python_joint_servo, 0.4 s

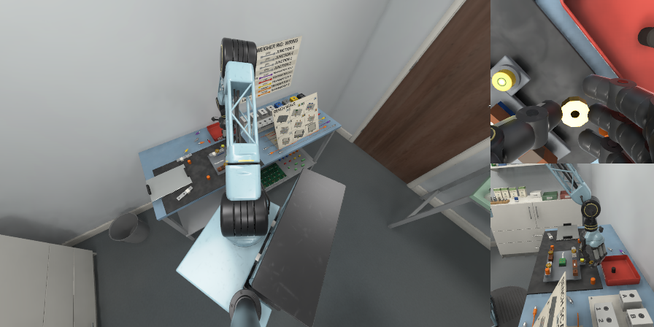R joints 59 56 12 91 -17 35 36, 524 -557 83, 0 0 -100, 29 -96 0, 23, tips 0 -22 175, 30 18 176, 0 25 179, -30 18 177. Torso joints 628. Base. Camera -24 140 968, 28 -50 -82, -87 -50 0
arm.servo_j([1.021, 0.972, 0.209, 1.592, -0.301, 0.610, 0.625])
arm.gripper.move(0.023)
arm.move_thumb(0.000, -0.022, 0.175)
arm.move_index(0.030, 0.018, 0.176)
arm.move_middle(0.000, 0.025, 0.179)
arm.move_ring(-0.030, 0.018, 0.177)
torso.move(0.628)
base.move(0.000, 0.000, 0.000)

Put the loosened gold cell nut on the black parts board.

arm.servo_j([0.898, 1.016, 0.038, 1.559, -0.070, 0.569, 1.187])
arm.gripper.move(0.009)
arm.move_thumb(0.000, -0.016, 0.174)
arm.move_index(0.030, 0.017, 0.176)
arm.move_middle(0.000, 0.015, 0.176)
